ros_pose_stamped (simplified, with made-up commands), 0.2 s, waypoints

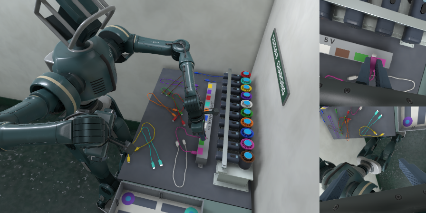R 355 -313 470, -28 52 -81, 14 -81 -57, 110. L 569 74 135, 33 6 -94, 21 -98 1, 12. Base. Camera 680 -649 1012, -30 65 -69, 91 41 -1
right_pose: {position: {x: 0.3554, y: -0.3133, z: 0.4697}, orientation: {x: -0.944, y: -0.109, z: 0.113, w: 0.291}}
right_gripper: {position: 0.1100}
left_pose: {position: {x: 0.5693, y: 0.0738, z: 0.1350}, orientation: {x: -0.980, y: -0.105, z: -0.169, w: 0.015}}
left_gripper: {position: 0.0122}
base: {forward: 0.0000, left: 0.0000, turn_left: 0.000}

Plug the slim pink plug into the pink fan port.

right_pose: {position: {x: 0.3558, y: -0.3124, z: 0.4696}, orientation: {x: -0.945, y: -0.107, z: 0.112, w: 0.287}}
left_pose: {position: {x: 0.6059, y: 0.0714, z: 0.1225}, orientation: {x: -0.981, y: -0.091, z: -0.169, w: 0.014}}
left_gripper: {position: 0.0002}
base: {forward: 0.0004, left: -0.0004, turn_left: 0.000}
